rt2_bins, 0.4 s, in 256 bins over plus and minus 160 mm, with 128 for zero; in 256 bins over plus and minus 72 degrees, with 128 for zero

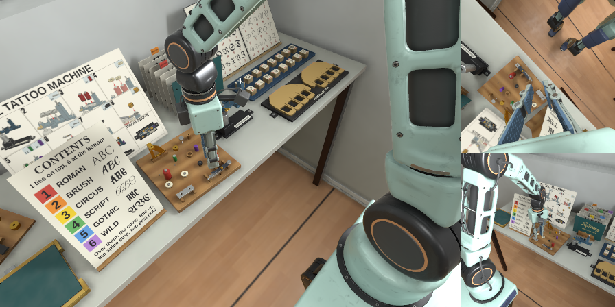R 438 12 159, 0 0 -100, -88 48 0, 27. Base. Camera 78 279 682, 48 -44 -76, -72 -69 -5

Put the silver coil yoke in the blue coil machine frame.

0 155 174 82 127 129 151 206 128 128 128
